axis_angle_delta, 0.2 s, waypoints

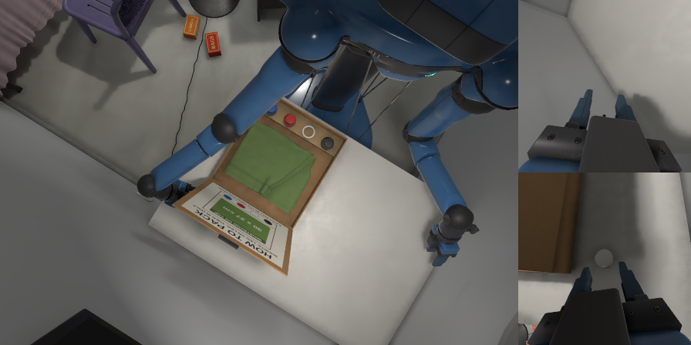R 522 -458 60, 7 60 -80, 99 -12 0, 51. L 513 380 183, 60 19 -78, -75 -22 -63, 44. Base. Camera 440 -244 1445, -5 -1 -100, -23 97 0

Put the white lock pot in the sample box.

right position: 0.1 0.7 -0.3
left position: 0.0 0.0 0.0; rotation: 0.01 0.26 -0.96 0.1
base: 0.0 0.0 0.0
